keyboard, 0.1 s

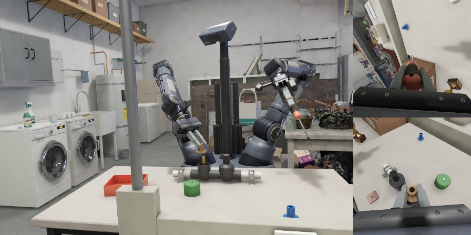R 82 223 1101, 49 67 -56, -76 0 -66, 21. L 416 91 1037, 3 67 -74, 45 65 61, 32. Base. Camera 373, -1 10 99, 100 5 0

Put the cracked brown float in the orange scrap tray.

R> a17 s4 e4 x4 L> x8
